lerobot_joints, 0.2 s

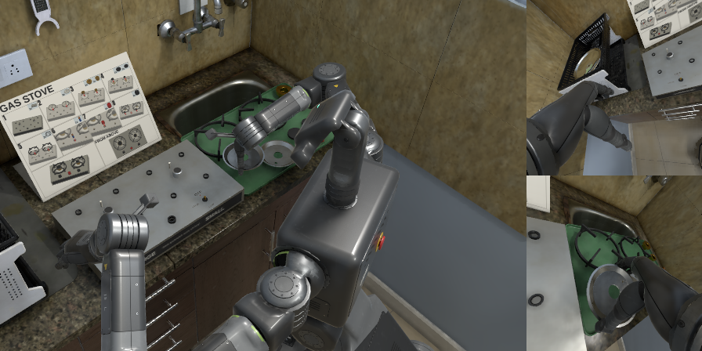R joints 83 59 -90 131 51 -113 129, 386 -299 914, 2 -2 -100, 48 -88 3, 96, tips 16 -20 119, 21 113 120, 3 115 121, -13 111 119, -28 105 102. L joints 90 75 -54 127 81 -93 48, 394 308 1112, 0 0 -100, -100 0 0, 96, tips 15 12 123, 21 -106 124, 4 -106 125, -13 -107 122, -28 -104 102. Torso joints 281. Base. Camera -129 724 2039, 27 -63 -72, -89 -45 6
{"right_j1.pos": 82.9, "right_j2.pos": 58.5, "right_j3.pos": -90.4, "right_j4.pos": 130.8, "right_j5.pos": 50.7, "right_j6.pos": -112.5, "right_j7.pos": 129.0, "right_grip.pos": 100, "right_thumb_x.pos": 16.2, "right_thumb_y.pos": -19.9, "right_thumb_z.pos": 118.7, "right_index_x.pos": 20.9, "right_index_y.pos": 113.5, "right_index_z.pos": 120.1, "right_middle_x.pos": 3.3, "right_middle_y.pos": 115.1, "right_middle_z.pos": 120.9, "right_ring_x.pos": -12.9, "right_ring_y.pos": 111.4, "right_ring_z.pos": 119.4, "right_little_x.pos": -28.5, "right_little_y.pos": 105.0, "right_little_z.pos": 101.8, "left_j1.pos": 90.2, "left_j2.pos": 75.1, "left_j3.pos": -54.5, "left_j4.pos": 126.5, "left_j5.pos": 80.6, "left_j6.pos": -93.1, "left_j7.pos": 48.2, "left_grip.pos": 100, "left_thumb_x.pos": 15.1, "left_thumb_y.pos": 12.0, "left_thumb_z.pos": 123.1, "left_index_x.pos": 21.1, "left_index_y.pos": -105.7, "left_index_z.pos": 124.2, "left_middle_x.pos": 4.0, "left_middle_y.pos": -106.2, "left_middle_z.pos": 125.3, "left_ring_x.pos": -12.5, "left_ring_y.pos": -106.9, "left_ring_z.pos": 121.5, "left_little_x.pos": -28.1, "left_little_y.pos": -104.4, "left_little_z.pos": 102.2, "t1.pos": 280.9, "forward.pos": 0.0, "left.pos": 0.0, "turn_left.pos": 0.0}

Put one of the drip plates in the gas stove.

{"right_j1.pos": 93.6, "right_j2.pos": 51.6, "right_j3.pos": -97.6, "right_j4.pos": 128.3, "right_j5.pos": 55.9, "right_j6.pos": -108.9, "right_j7.pos": 126.8, "right_grip.pos": 100, "right_thumb_x.pos": 13.7, "right_thumb_y.pos": -13.6, "right_thumb_z.pos": 120.5, "right_index_x.pos": 20.3, "right_index_y.pos": 106.0, "right_index_z.pos": 122.9, "right_middle_x.pos": 3.8, "right_middle_y.pos": 109.6, "right_middle_z.pos": 122.3, "right_ring_x.pos": -12.2, "right_ring_y.pos": 107.8, "right_ring_z.pos": 120.5, "right_little_x.pos": -28.5, "right_little_y.pos": 105.1, "right_little_z.pos": 101.8, "left_j1.pos": 90.3, "left_j2.pos": 75.1, "left_j3.pos": -54.4, "left_j4.pos": 126.5, "left_j5.pos": 80.7, "left_j6.pos": -93.2, "left_j7.pos": 48.1, "left_grip.pos": 100, "left_thumb_x.pos": 15.1, "left_thumb_y.pos": 12.0, "left_thumb_z.pos": 123.1, "left_index_x.pos": 21.1, "left_index_y.pos": -105.7, "left_index_z.pos": 124.2, "left_middle_x.pos": 4.0, "left_middle_y.pos": -106.2, "left_middle_z.pos": 125.3, "left_ring_x.pos": -12.5, "left_ring_y.pos": -106.9, "left_ring_z.pos": 121.5, "left_little_x.pos": -28.1, "left_little_y.pos": -104.4, "left_little_z.pos": 102.2, "t1.pos": 279.8, "forward.pos": -0.1, "left.pos": -0.1, "turn_left.pos": 0.0}
